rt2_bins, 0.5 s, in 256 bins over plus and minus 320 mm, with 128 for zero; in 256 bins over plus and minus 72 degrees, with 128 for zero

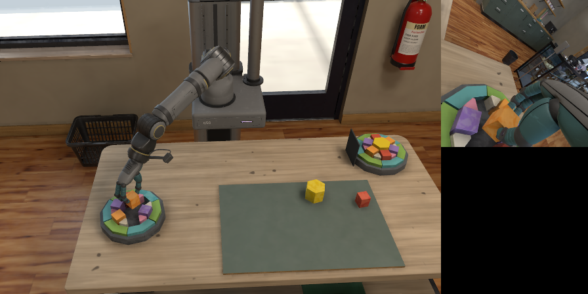R 619 -268 102, 4 -5 -100, 72 -69 6, 26, tips 13 19 104, 20 58 105, 5 58 106. Base. Camera 1419 -23 974, -75 2 -66, 3 100 -1

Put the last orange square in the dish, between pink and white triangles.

0 126 129 124 127 129 127 219 128 128 128 128 128 128 128 128 128 128 128 128
